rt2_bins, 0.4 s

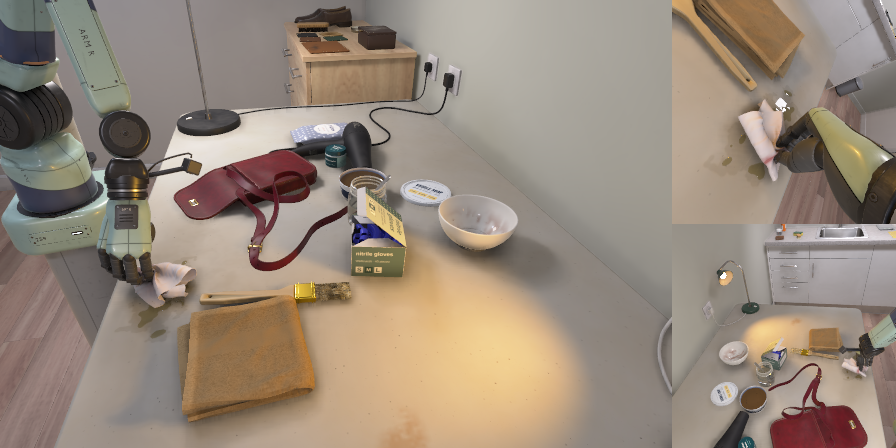R 319 176 25, -17 -12 -98, 98 -10 -16, 0, tips 15 40 125, 22 52 126, 4 51 125, -13 47 121, -27 49 109. Camera 947 318 497, -79 27 -56, 32 95 0

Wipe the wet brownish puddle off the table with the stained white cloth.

0 109 131 128 128 128 128 255 128 128 128 128 128 128 128 128 128 128 128 128 128 128 128
